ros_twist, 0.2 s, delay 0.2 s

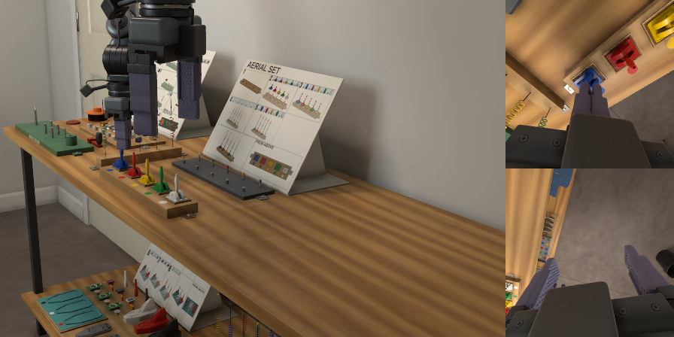R 522 -226 1099, 0 0 -100, 0 -100 0, 94. L 31 379 867, 0 0 -100, 15 -99 0, 6. Base. Camera 928 -904 1268, -38 88 -29, 92 40 2

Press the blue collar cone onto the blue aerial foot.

right_twist: {linear: {x: 0.000, y: 0.000, z: 0.000}, angular: {x: 0.00, y: 0.00, z: 0.00}}
right_gripper: {position: 0.094}
left_twist: {linear: {x: 0.000, y: 0.000, z: 0.000}, angular: {x: 0.00, y: 0.00, z: 0.00}}
left_gripper: {position: 0.000}
cmd_vel: {linear: {x: 0.000, y: 0.000}, angular: {z: 0.00}}
